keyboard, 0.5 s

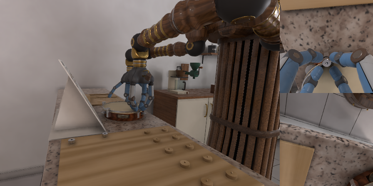R -55 211 1061, 0 100 -4, -7 -4 -100, 195, tips 0 -137 159, 138 0 162, 0 138 162, -138 0 162. L -1 181 736, 0 100 0, -44 0 -90, 27, tips 0 23 179, 23 0 179, 0 -24 179, -23 0 179. Base. Camera 1121, 1 16 99, 100 -3 0

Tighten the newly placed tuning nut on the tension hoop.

L> a1 q51 x1
